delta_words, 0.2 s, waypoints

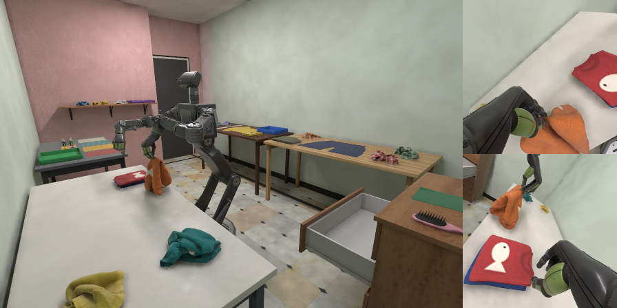R -763 404 1511, 4 99 -17, 29 -17 -94, 9, tips 15 30 124, 15 64 125, 7 43 74, -10 40 66, -22 39 59. L -485 368 1288, 10 99 7, 79 -12 60, 0, tips 13 -40 124, 21 -51 126, 1 -51 125, -13 -47 122, -27 -49 110. Base. Camera 1370, -1 27 96, 100 2 0

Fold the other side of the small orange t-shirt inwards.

R right 0 open 1t500500500i500501500m500500500r500500500l500500500 L left 15 down 16 near 11 tipaway 1 tipright 1 open 1t507464479i498522489m503510494r500500500l500500500 B500500500
